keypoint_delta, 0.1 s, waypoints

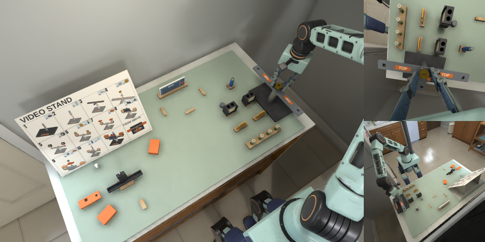R 419 824 620, -1 100 -1, -82 -1 57, 38. Base. Camera 987, 0 88 47, 100 0 0

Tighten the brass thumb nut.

R500500500468501522530501478 B500500500
